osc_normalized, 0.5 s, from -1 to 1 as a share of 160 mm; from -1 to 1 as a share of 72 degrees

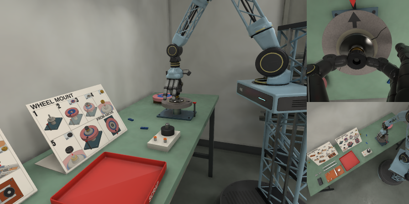R 506 -257 145, 0 0 -100, 53 85 0, 36, tips 0 -33 158, 30 94 177, 0 26 159, -30 94 177. Camera 637 943 439, 2 -96 -27, -100 0 -6

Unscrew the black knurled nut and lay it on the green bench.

[-0.010, -0.002, 0.005, 0.007, -0.001, 0.729, 0.73, 0.000, 0.000, 0.000, 0.000, 0.000, 0.000, 0.000, 0.000, 0.000, 0.000, 0.000, 0.000]
